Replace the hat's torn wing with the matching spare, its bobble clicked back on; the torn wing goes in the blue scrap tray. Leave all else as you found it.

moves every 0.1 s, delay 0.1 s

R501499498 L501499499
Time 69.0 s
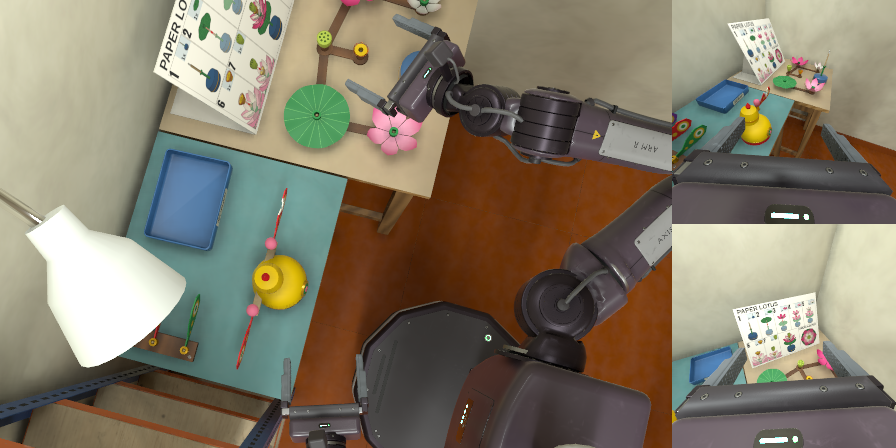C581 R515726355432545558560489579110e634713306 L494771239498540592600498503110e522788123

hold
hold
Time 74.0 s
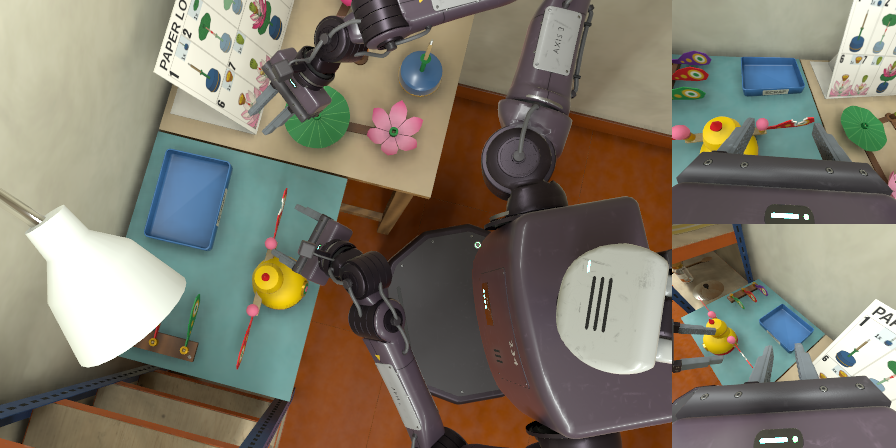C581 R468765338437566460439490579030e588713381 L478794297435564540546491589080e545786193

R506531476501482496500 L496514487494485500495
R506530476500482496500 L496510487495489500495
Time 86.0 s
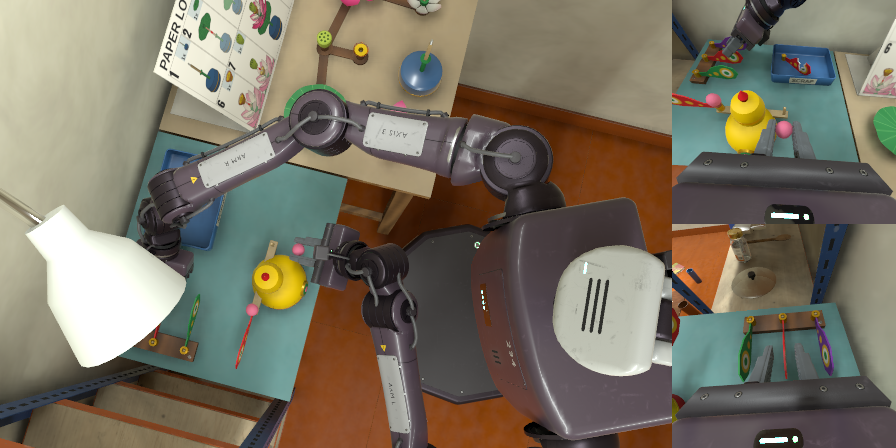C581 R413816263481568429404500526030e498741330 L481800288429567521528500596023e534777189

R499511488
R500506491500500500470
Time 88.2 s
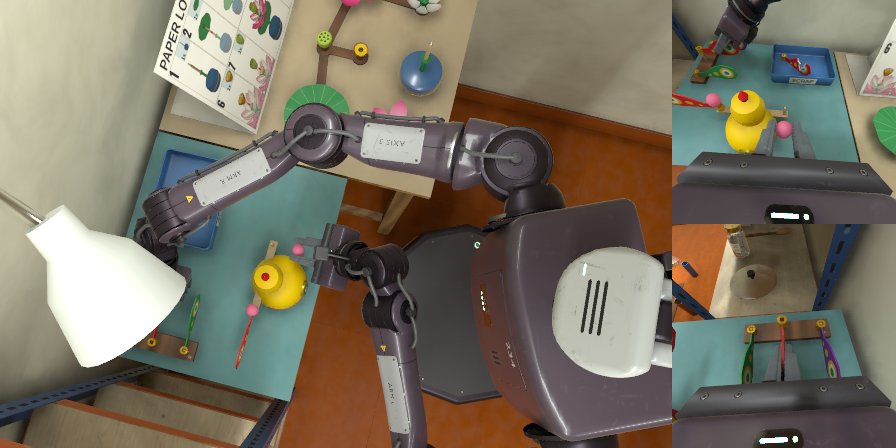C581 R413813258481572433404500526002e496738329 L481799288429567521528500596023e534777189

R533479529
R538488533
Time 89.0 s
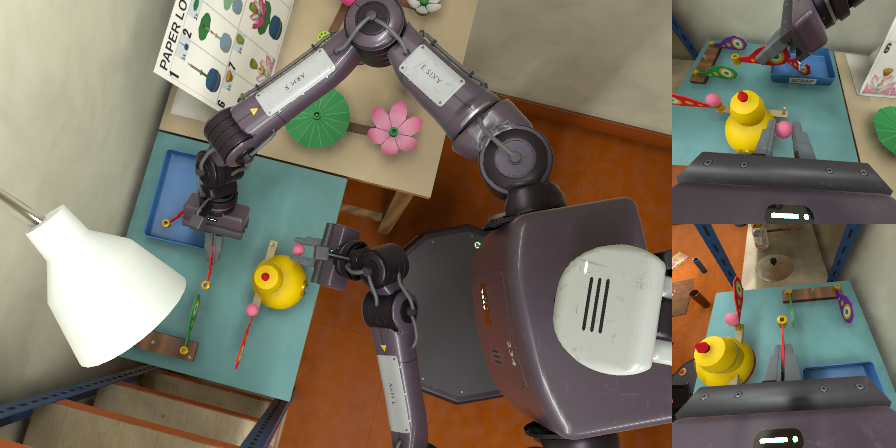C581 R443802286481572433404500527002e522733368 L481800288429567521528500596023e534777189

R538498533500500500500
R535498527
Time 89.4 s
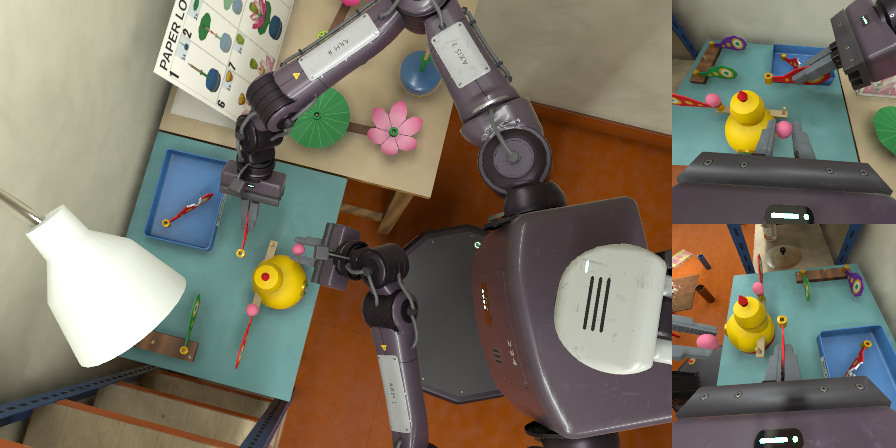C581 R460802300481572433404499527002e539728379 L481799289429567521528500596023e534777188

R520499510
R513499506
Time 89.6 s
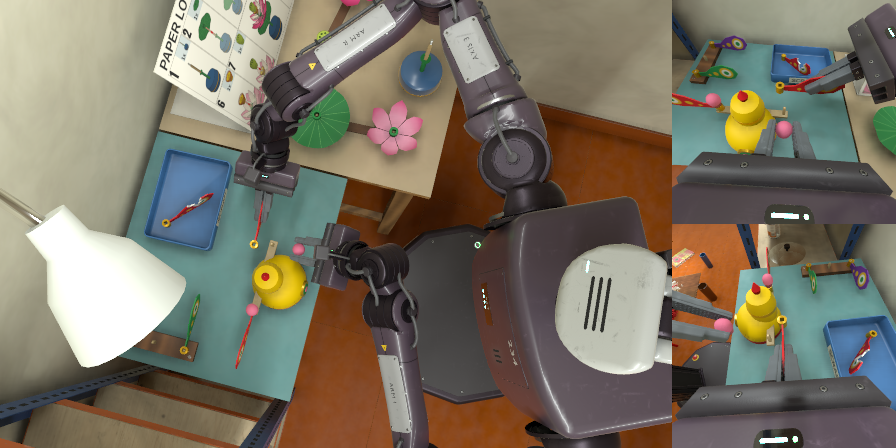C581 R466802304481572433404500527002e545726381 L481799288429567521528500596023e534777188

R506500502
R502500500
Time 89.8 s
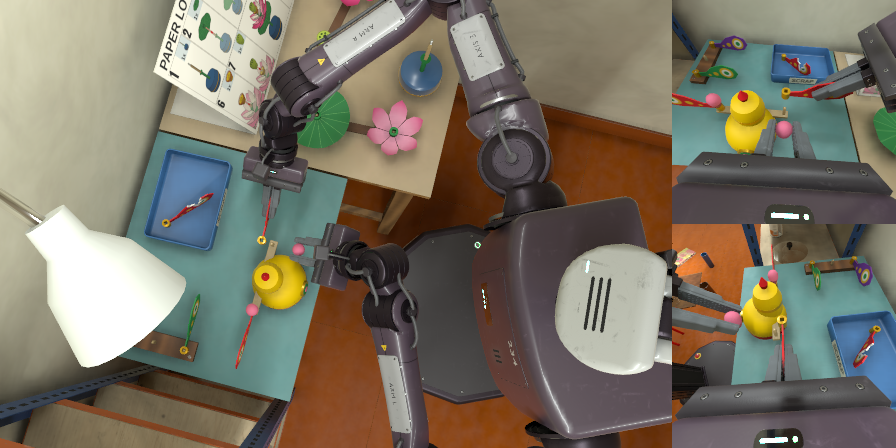C581 R469802306481572433404500527002e547725382 L481799288429567521528500596023e534777188

hold
hold
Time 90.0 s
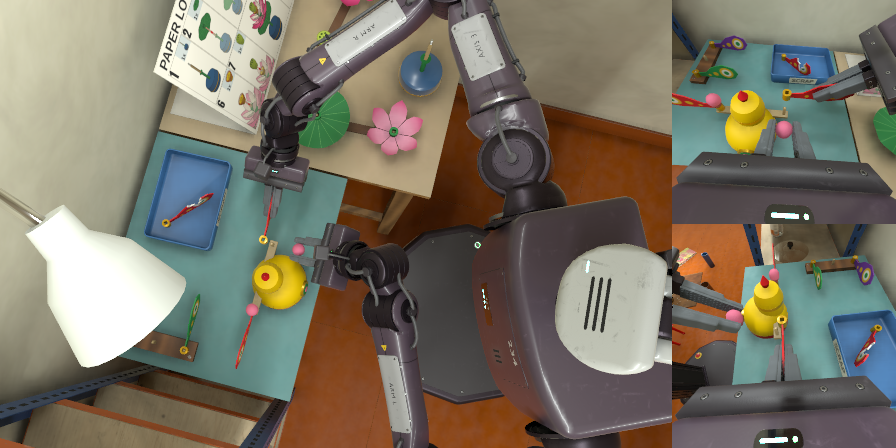C581 R469802306481572433404500527002e548725382 L481800288429567521528500596023e534777188

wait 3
R500499499
hold
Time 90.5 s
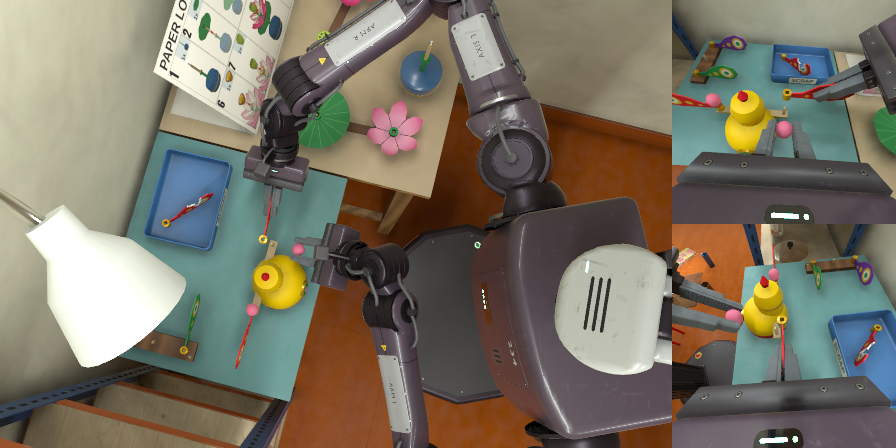C581 R469802306481572433404500527002e548725382 L481800288429567521528500596023e534777188

hold
R501499499
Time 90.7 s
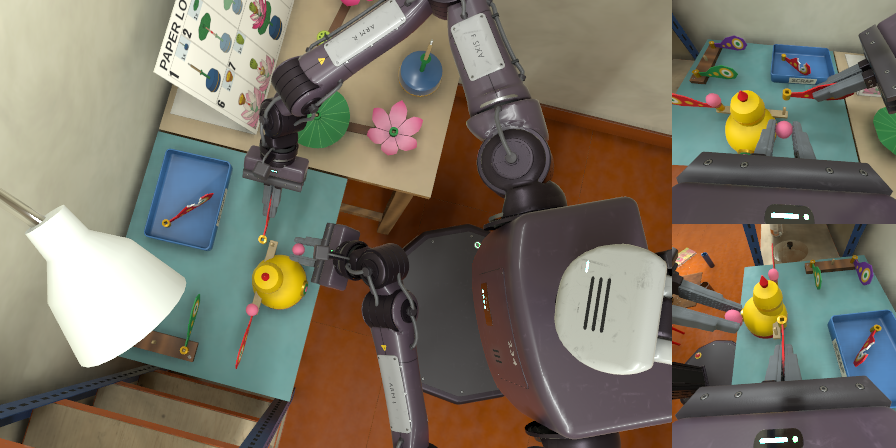C581 R468802306481572433404500527002e547725382 L481799288429567521528500596023e534777188

hold
R502499499
R505500497
R509501496
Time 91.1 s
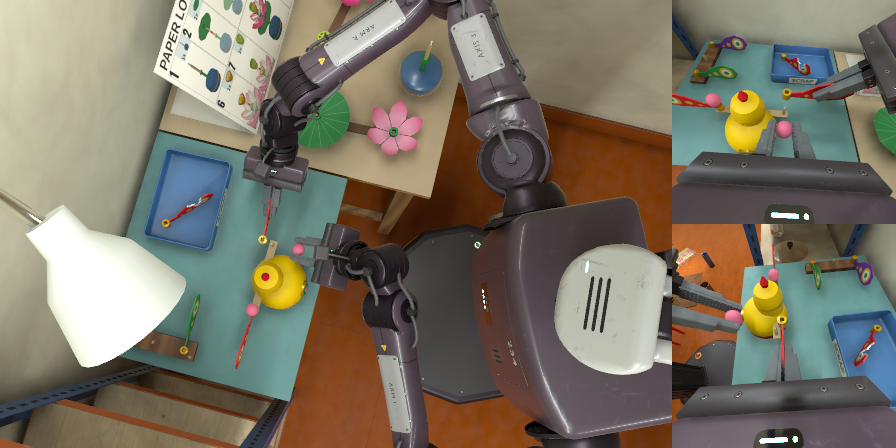C581 R469802306481572433404500527002e547725382 L481799288429567521528500596023e534777188

R510504496
R508506497
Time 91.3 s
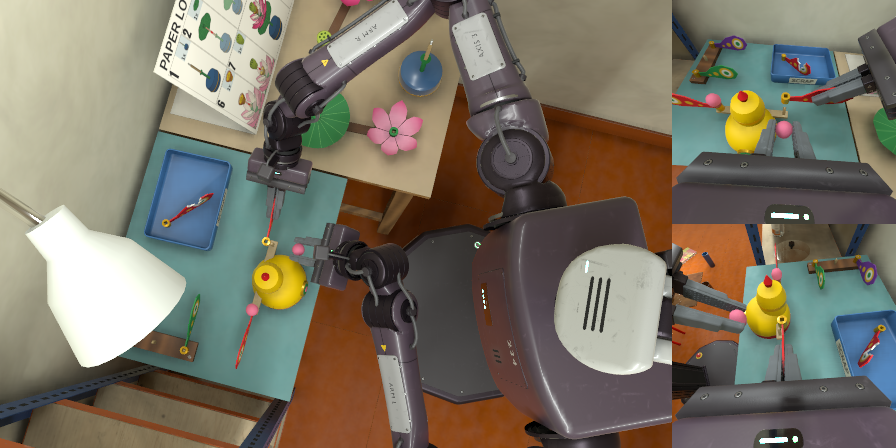C581 R471803305481572433404500527002e548725382 L481799288429567521528500596023e534777188

R505508498
R502510499
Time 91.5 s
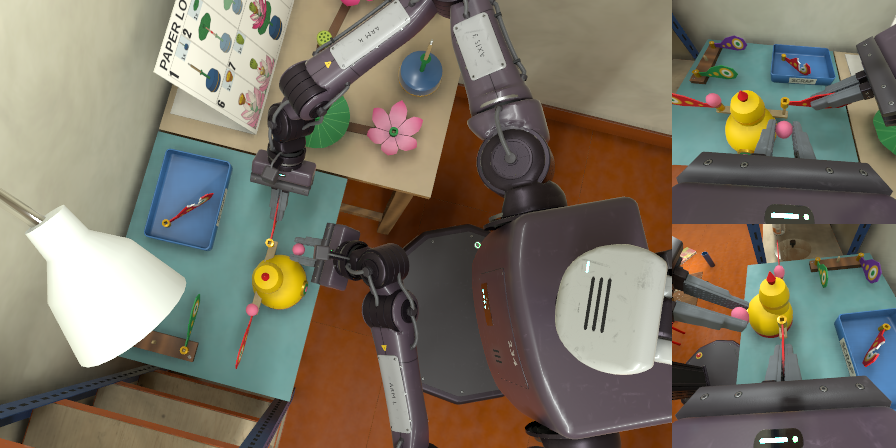C581 R472804304481572433404500527002e549725382 L481799288429567521528500596023e534777188

R501513499
R501515499
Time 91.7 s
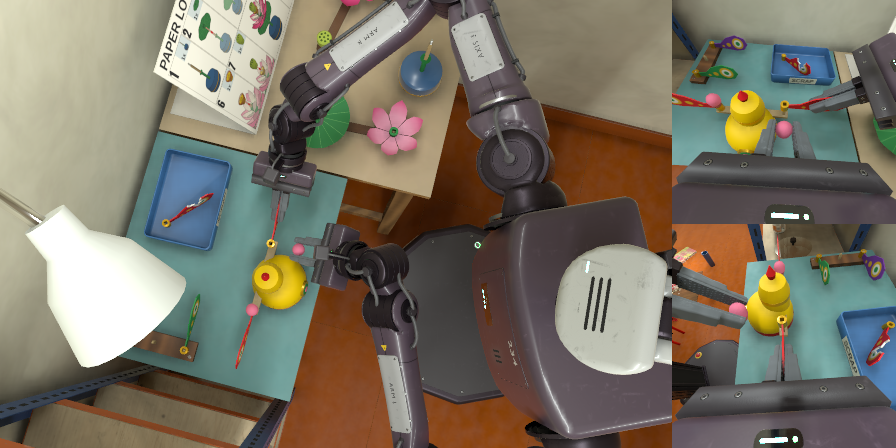C581 R472807304481572433404500527002e548725382 L481799288429567521528500596023e534777188

R501513499
R501509499
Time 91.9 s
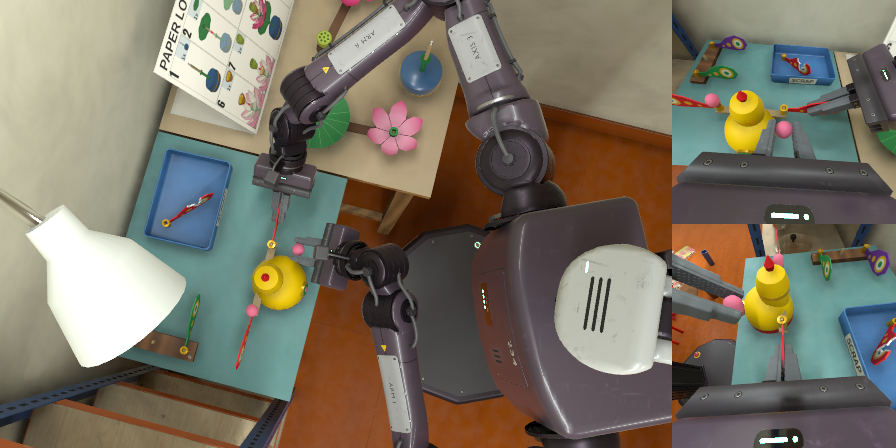C581 R472811304482572433404500527002e547726381 L481800288429567521528500596023e534777188

R501504500
hold
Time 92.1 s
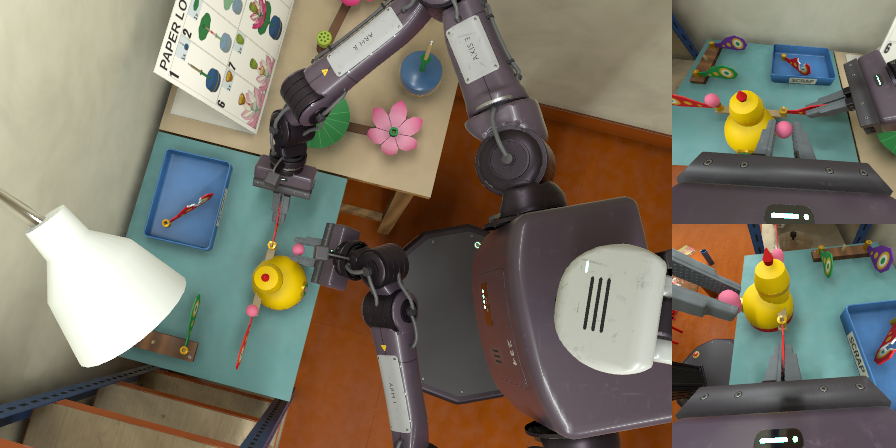C581 R472812304481572433404500527002e546727381 L481800288429567521528500596023e534777188

hold
hold
L489500502
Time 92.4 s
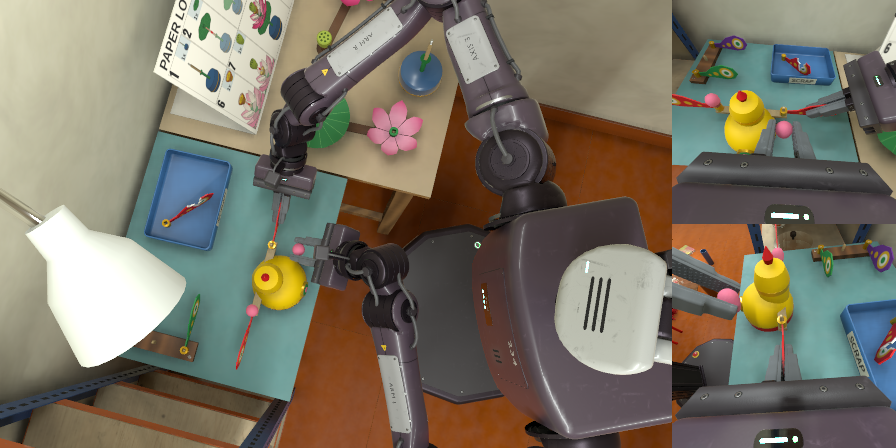C581 R472812304481572433404500527002e546727381 L481799288429567521528500596023e534777188

L477502506500499501500
L472504508e500503517
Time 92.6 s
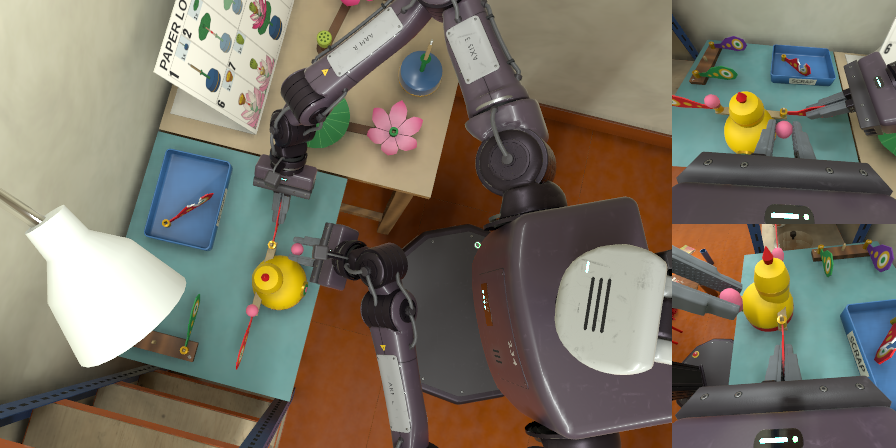C581 R472812304481572433404500527002e546727381 L479800289429567521528500596023e534778189

L472505507
L481508504
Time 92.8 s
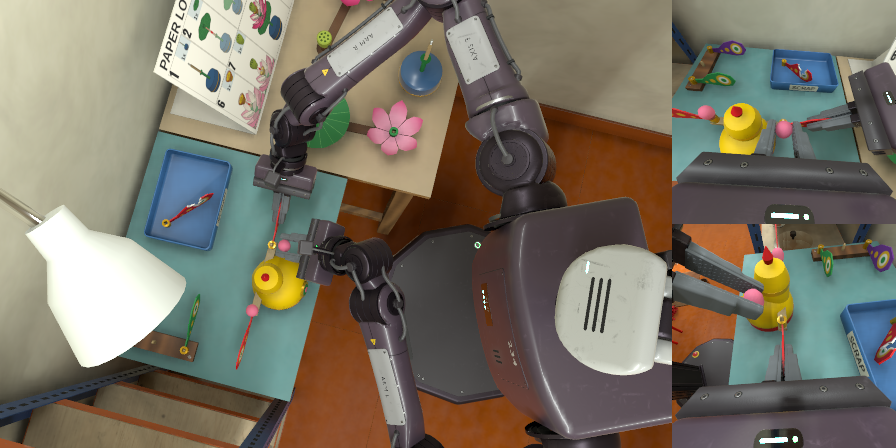C581 R472812304481572433404500527002e546727381 L472801291428567520527500596023e534778193

L491510501
L499512500
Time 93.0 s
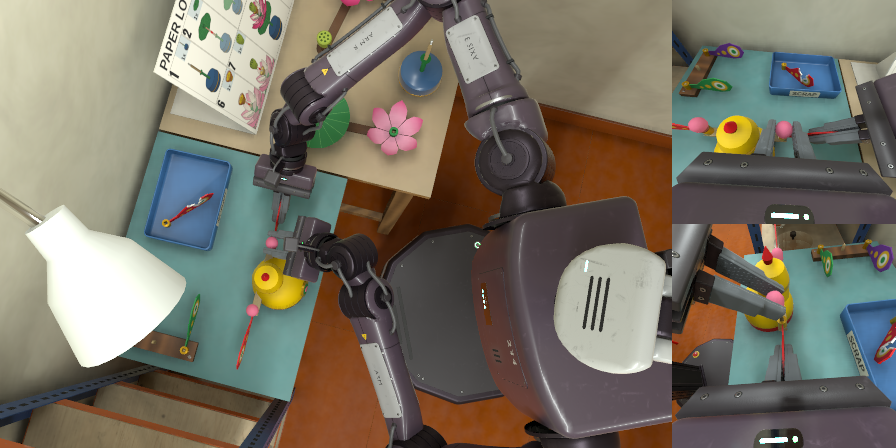C581 R472812304481572433404500527002e546727381 L467803292428567520527500596023e534778195

L501512499
L501507499
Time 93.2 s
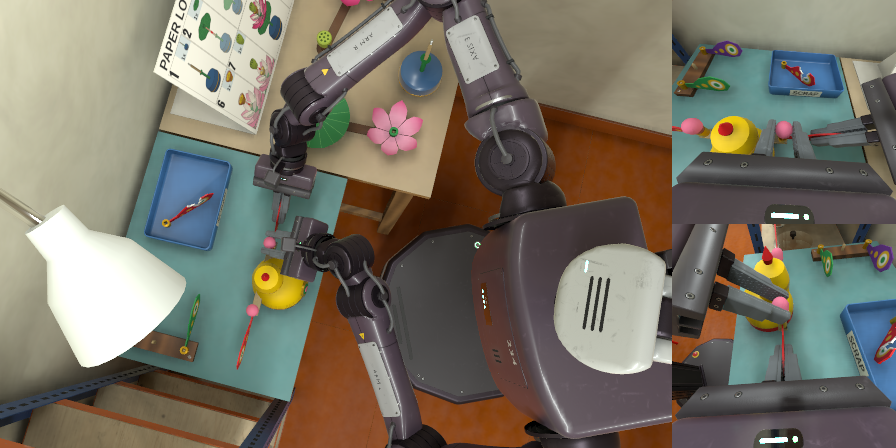C581 R472812304481572433404500527002e546727381 L467806292428567520527500596023e534778195

L501504499
hold
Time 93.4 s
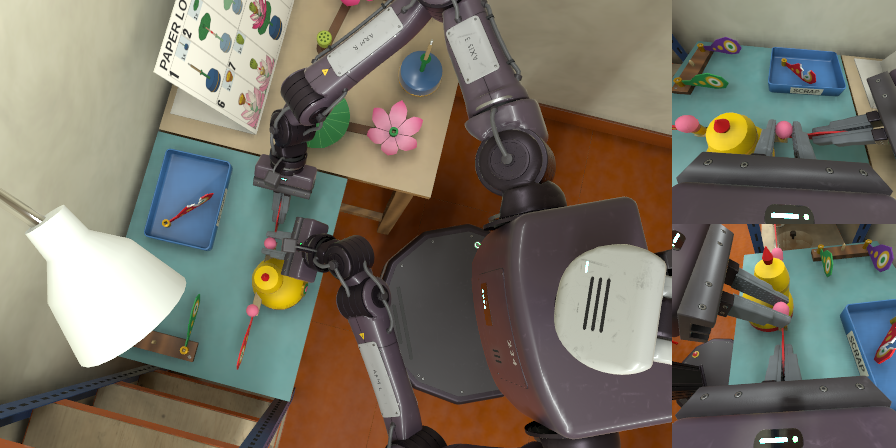C581 R472812304481572433404500527002e546727381 L467807292428566520527500596023e534778195

hold
hold
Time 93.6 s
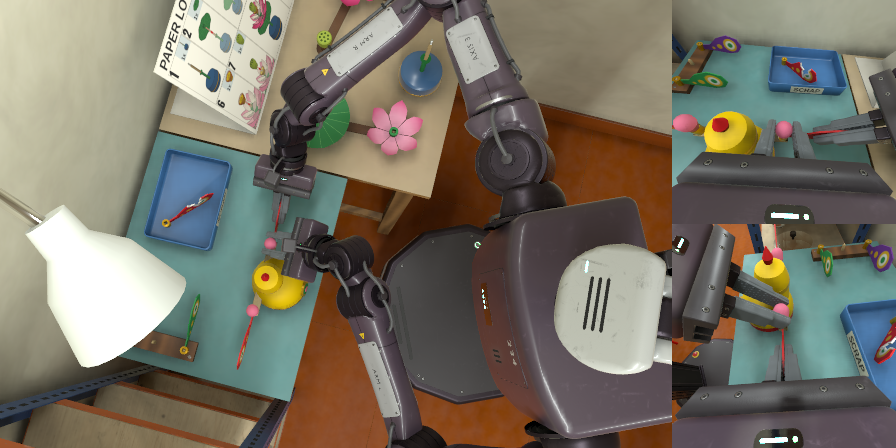C581 R472812304481572433404500527002e546727381 L467808292428567520527500596023e534778195

L501499499500500500510
L501499499500500500509
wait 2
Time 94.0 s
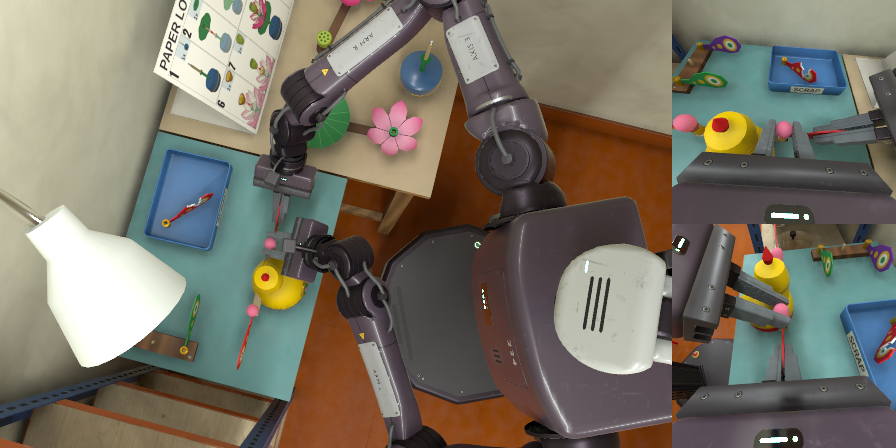C581 R472812304481572433404500527002e546727381 L467808292428567520527500596023e534778195

hold
hold
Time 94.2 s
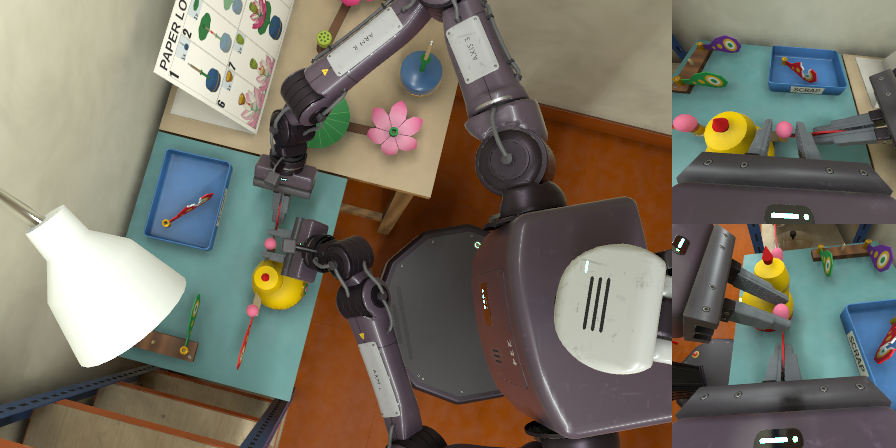C581 R472812304481572433404500527002e546727381 L467808292428567520527500596032e534778195

L502495500
L501487500
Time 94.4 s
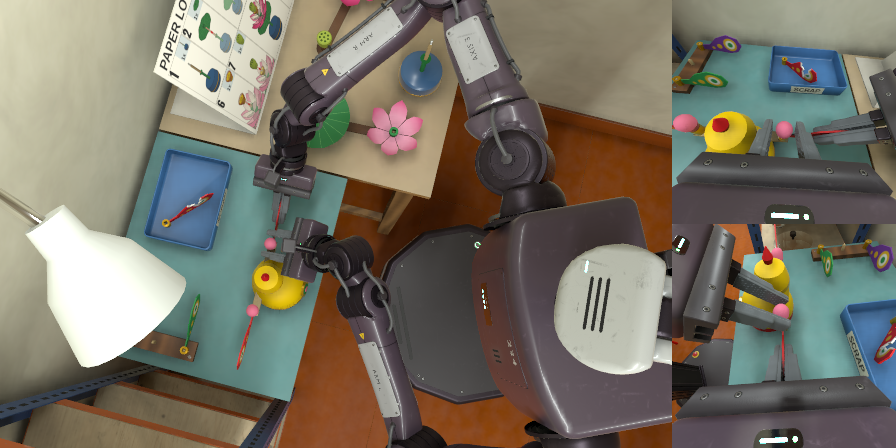C581 R472812304481572433404500527002e546727381 L467808292428567520527500596032e534778195

L501483503
L503485507
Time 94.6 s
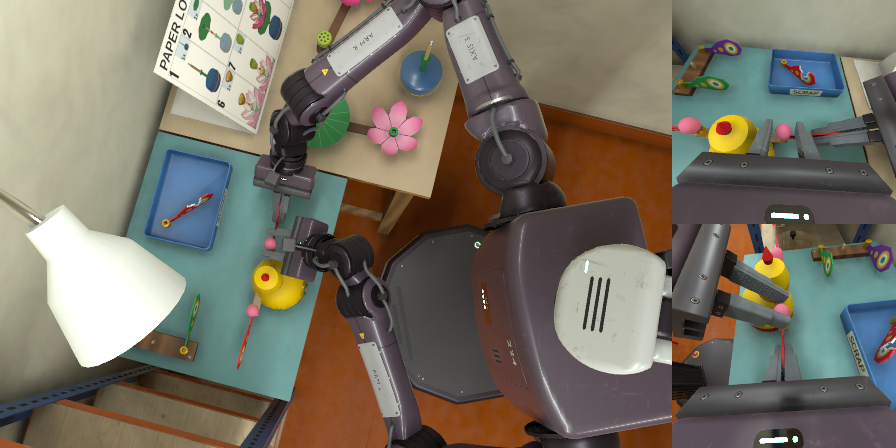C581 R472812304481572433404500527002e546727381 L467805293428567520527500596032e534778195

L504489510
L503496510
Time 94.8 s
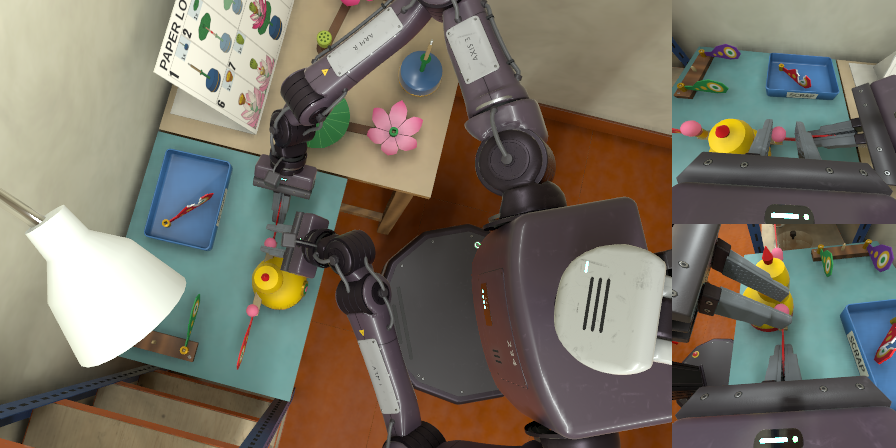C581 R472812304481572433404500527002e546727381 L467802295428567520527500596032e534778197

L502502507
L501507501
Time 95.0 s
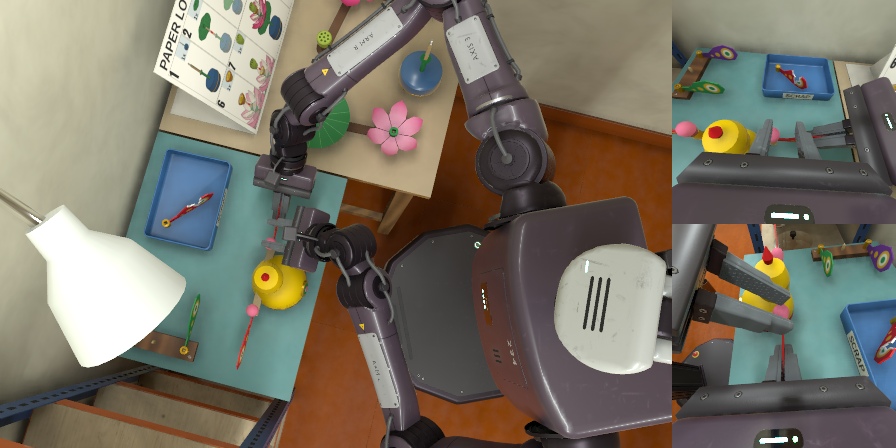C581 R472812304481572433404500527002e546727381 L468802297428567520527500596032e533777199

L501507498
L501509497
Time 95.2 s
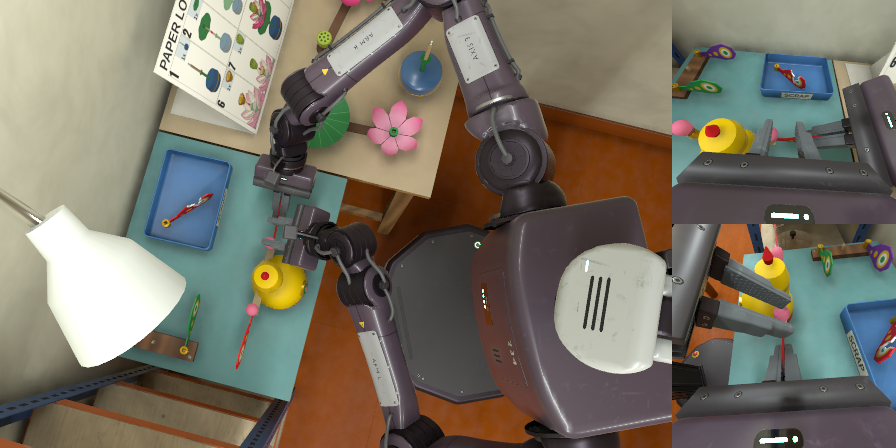C581 R472812305481572433404500527002e546727381 L468802298428566521527500596032e533777200

L501509497
hold
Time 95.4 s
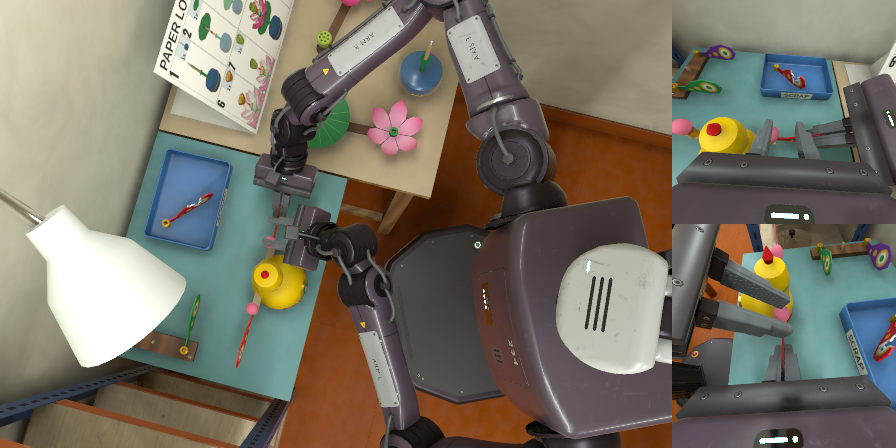C581 R472812305481572434404500527002e546727381 L468803298428566521527500596032e532777199

L500504497
L500497497
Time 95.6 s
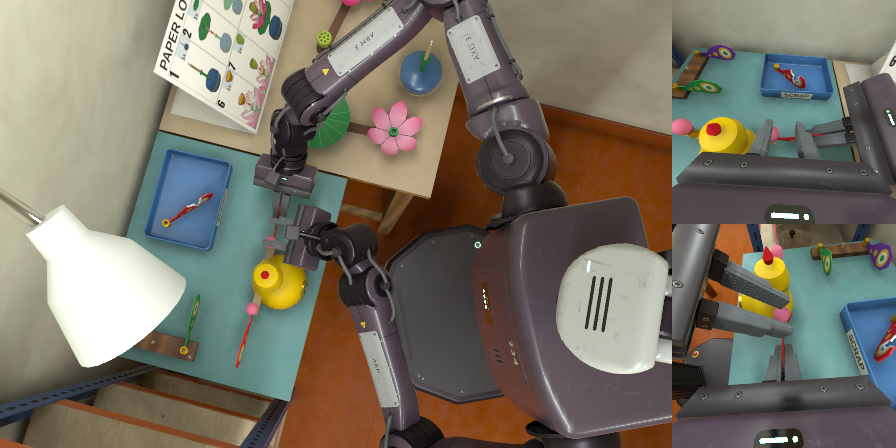C581 R472813305481572434404500527002e546727381 L468803297427566521527500596032e532776199

L500495495
L500496490
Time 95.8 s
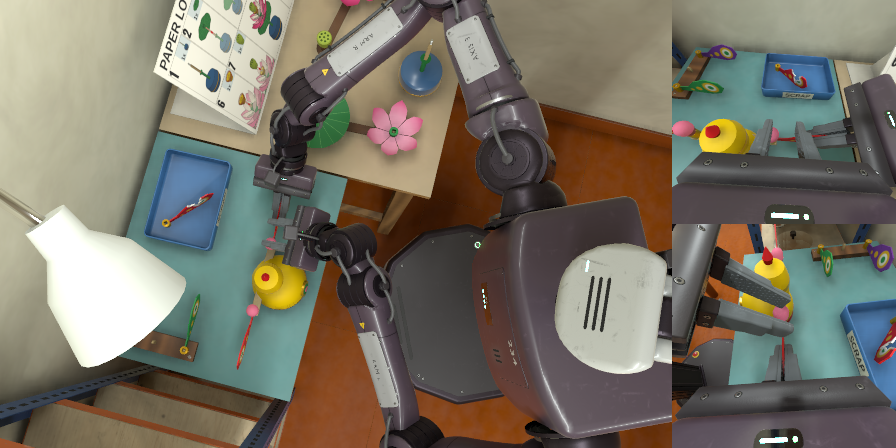C581 R472812304481572433404500527002e546727381 L468802297428566520527500596032e532777199

L499503487
L499512489
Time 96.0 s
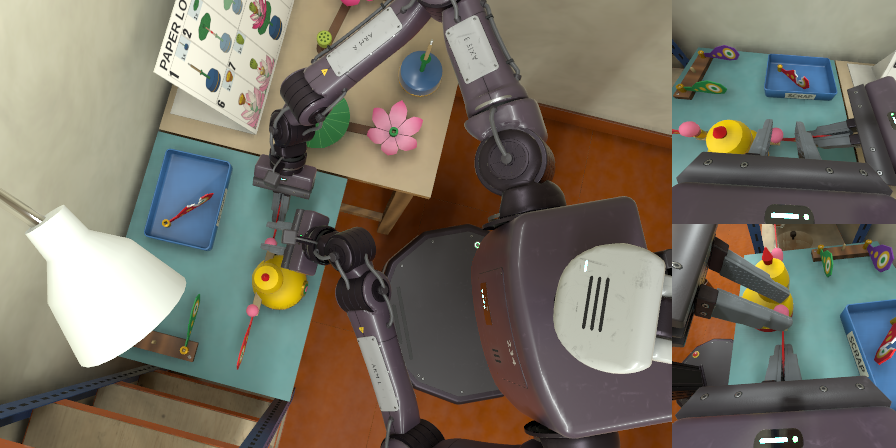C581 R472812304481572433404500527002e546727381 L467802294428567520527500596032e533777198

L500515494
L501513497
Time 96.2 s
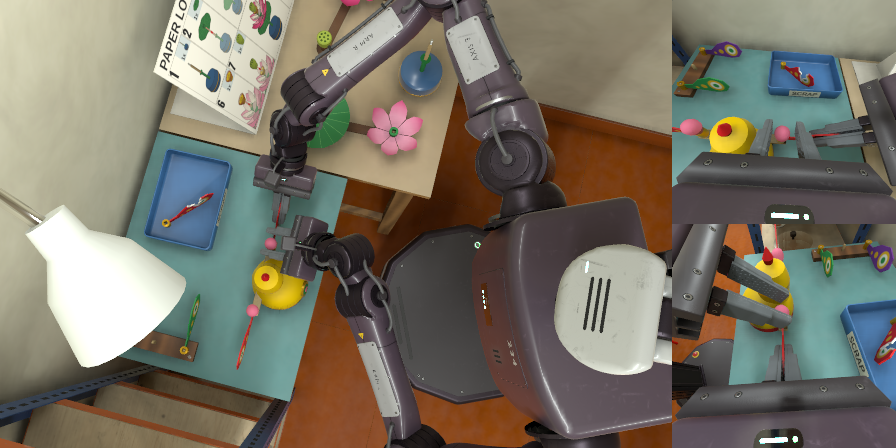C581 R472812304481572433404500527002e546727381 L467805293428567520527500596032e534778196

L501507499
L501503499
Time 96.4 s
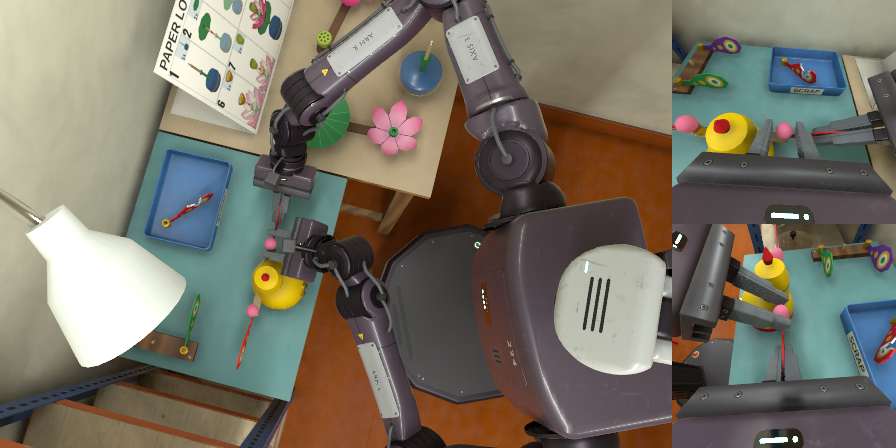C581 R472812304481572433404500527002e546727381 L467808292428567520527500596032e534778195

hold
hold
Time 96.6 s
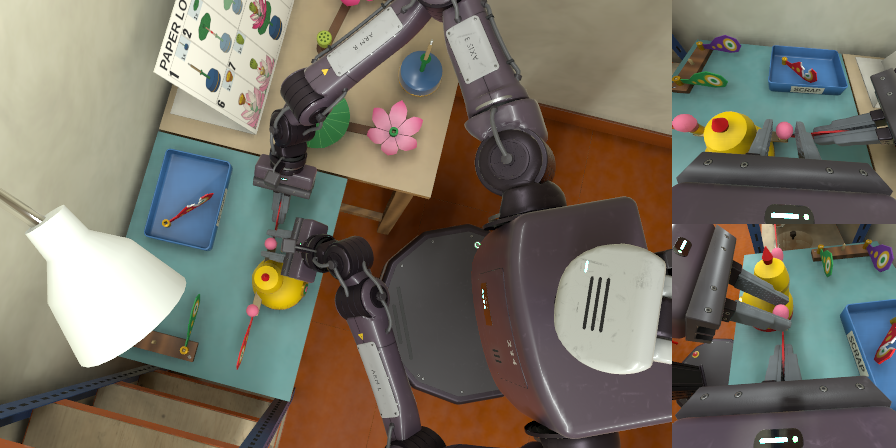C581 R472812304481572433404500527002e546727381 L467808292428567520527500596032e534778195

L502499500500500500495
hold
hold
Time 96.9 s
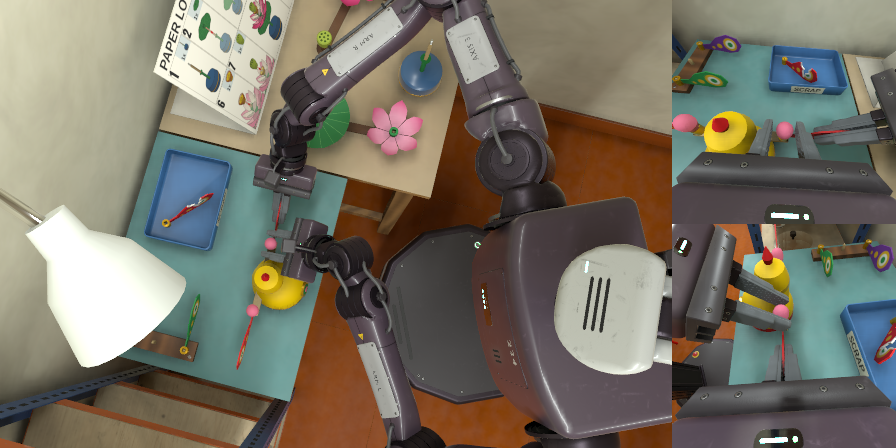C581 R472812304481572433404500527002e546727381 L467808292428567520527500596032e534778195

L501499499
hold
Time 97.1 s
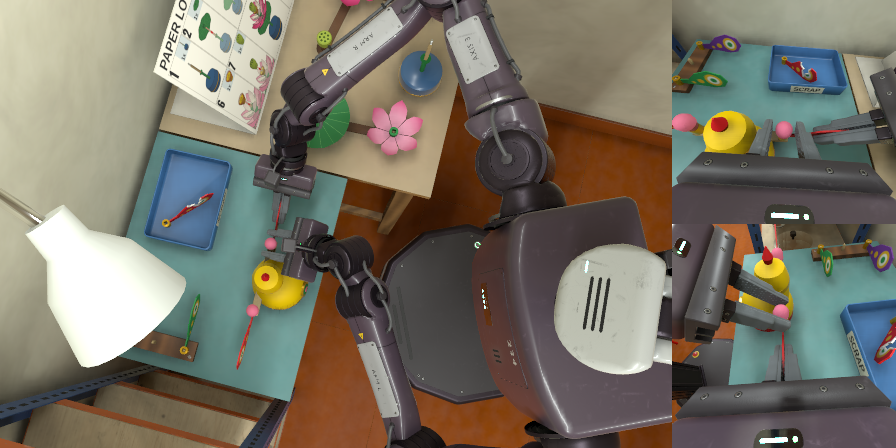C581 R472812304481572433404500527002e546727381 L467808292428567520527500596032e534778195

L501499499500500501495
hold
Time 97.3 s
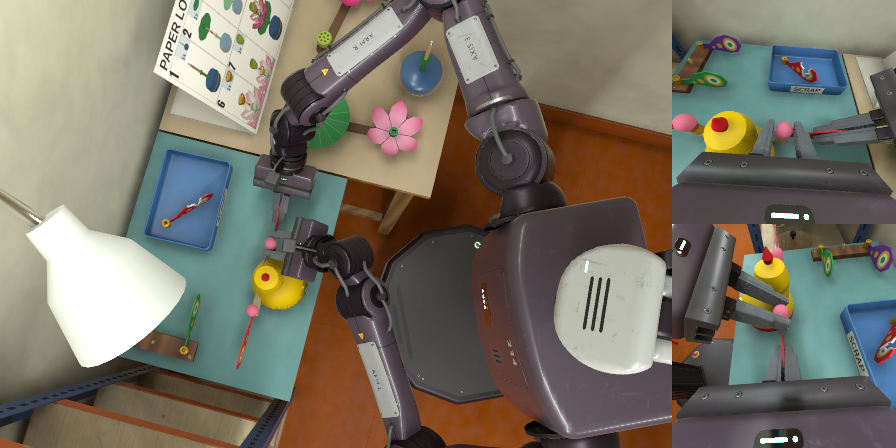C581 R472812304481572433404500527002e546727381 L467808292428567520527500596027e534778195

L501499499500500500495
hold
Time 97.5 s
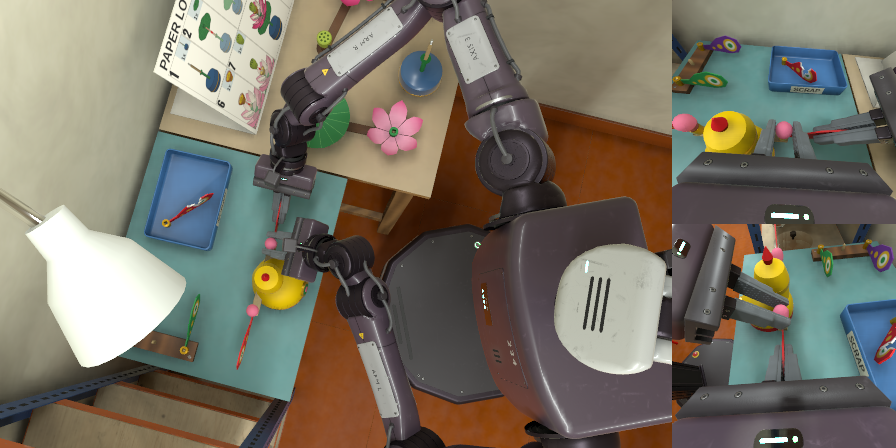C581 R472812304481572433404500527002e546727381 L467808292428566520527500596023e533777195

L501499499500500500495
L501498499
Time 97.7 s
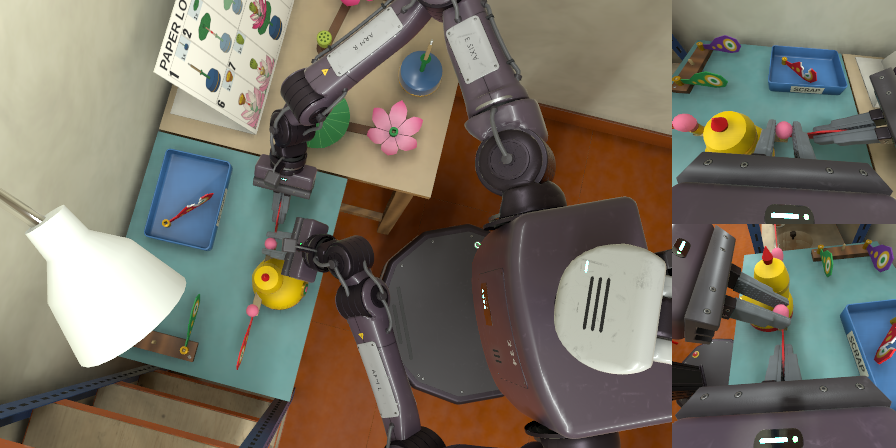C581 R472812304481572433404500527002e546727381 L467808292428567520527500596023e533778195

L501496499
L501495499
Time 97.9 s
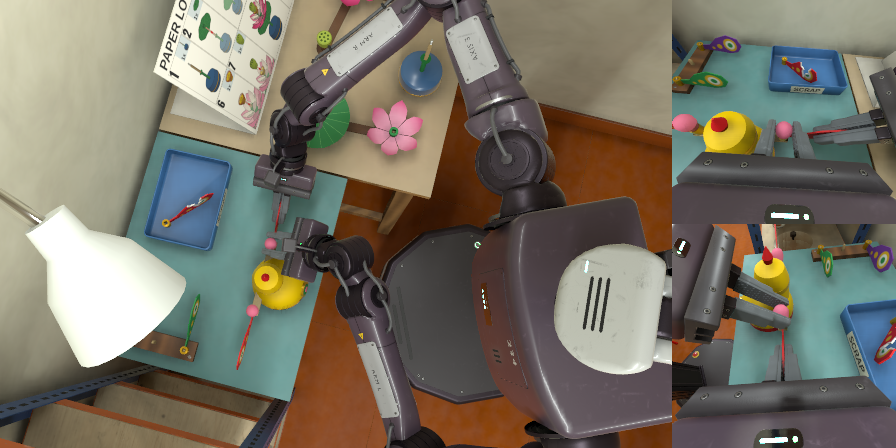C581 R472812304481572433404500527002e546727381 L467808292428567520527500596023e533778195

hold
hold
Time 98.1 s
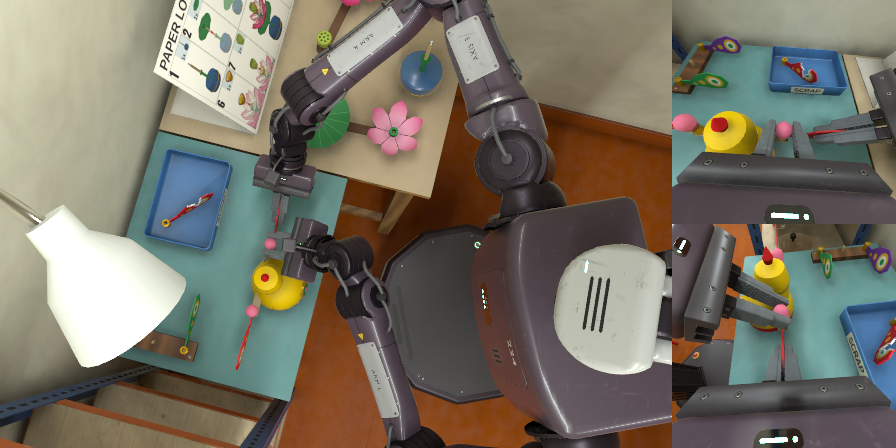C581 R472812304481571432404500527002e546727381 L467808292428567520527500596023e534778195

hold
L501499500
R502501500501501499528 L501501500500500500513
R502501499 L501501499
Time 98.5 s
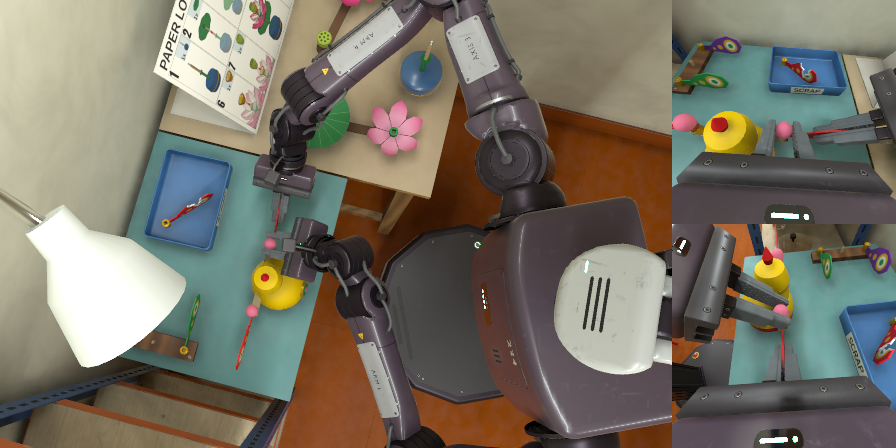C581 R472812304481571433404500527002e546727381 L467808292428567520527500596023e533778195

R502500499501500500500
hold
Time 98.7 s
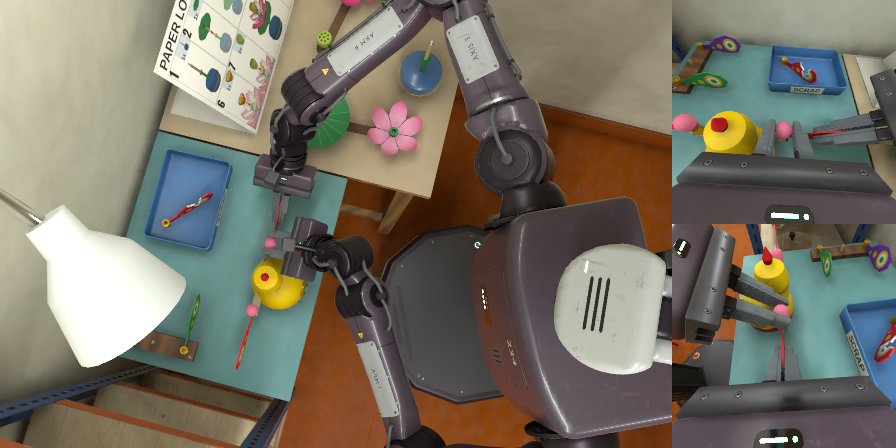C581 R472812304481572433404500528002e546727381 L467808293428567520527500596023e534778195

hold
R501499499 L502500499
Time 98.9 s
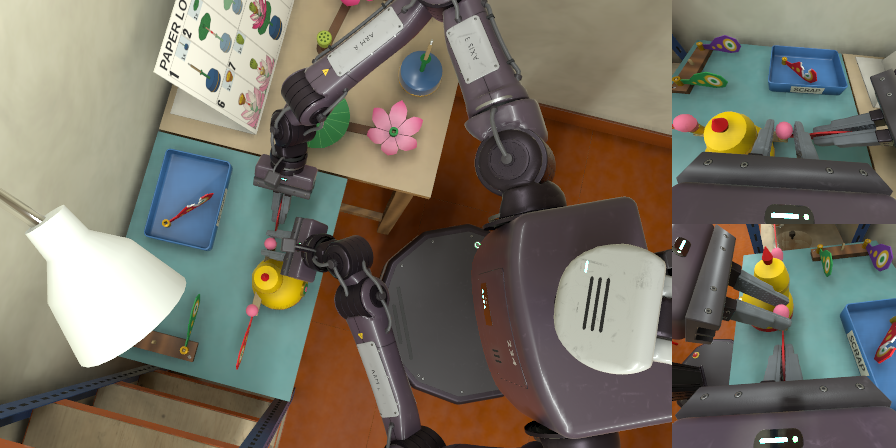C581 R472812304481572433404500527011e546727381 L467808292428567520527500596035e534778195

hold
hold
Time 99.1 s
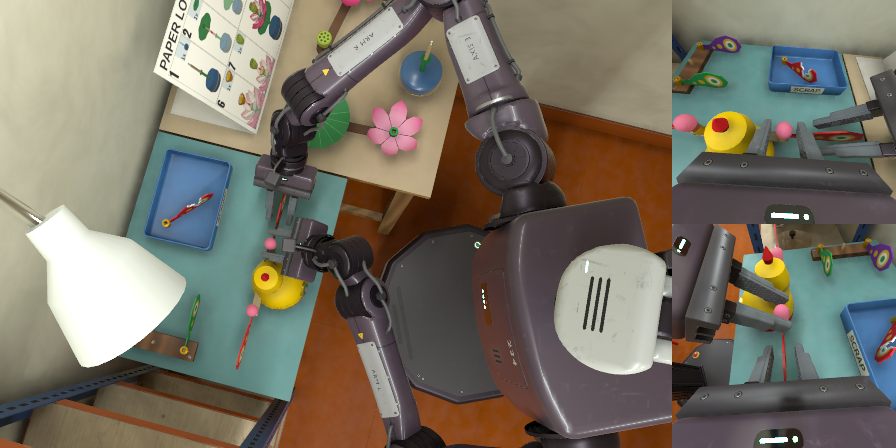C581 R472812304481572433404500527030e546727381 L467808292428567520527500596036e534778195

R501498500 L502498499
R503491506 L508492497
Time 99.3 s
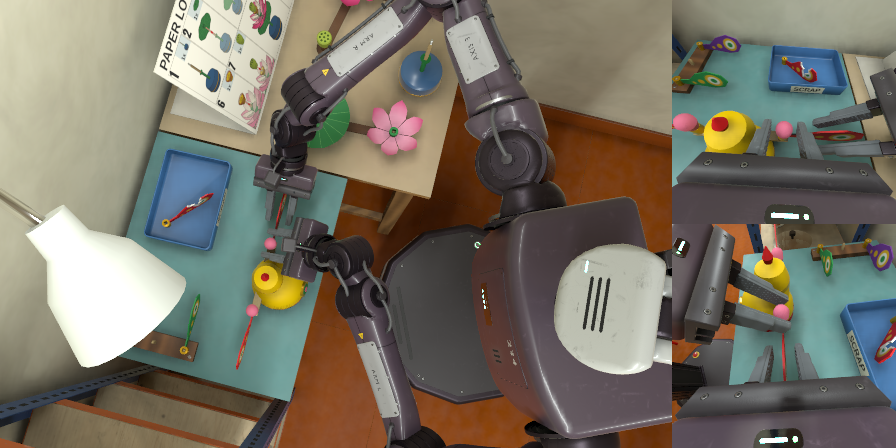C581 R472812304481572433404500527030e546727381 L467808292428567520527500596036e534778195

R505482513 L515485495
R507472519 L521475494
